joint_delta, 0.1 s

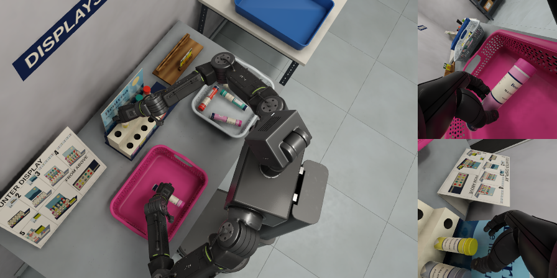R joints 56 43 -76 100 26 -51 11, 596 -152 246, 42 -33 -85, 65 76 2, 52, tips 13 7 105, 20 71 106, 5 72 106, -8 34 50, -18 34 46. L joints 33 41 -81 101 68 -37 -59, 339 56 68, 18 -6 -98, 23 97 -2, 23, tips 13 -23 104, 19 -58 105, 5 -58 104, -8 -34 51, -18 -33 46. Torso joints 910. Base. Camera 262 392 1641, -1 -38 -93, -94 -31 14

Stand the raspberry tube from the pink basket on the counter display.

R476523528573460481564503t500499500i500502500m500502500r500500504l500500503 L528519538535555482585485t502477491i499514496m500512496r500500498l500500499
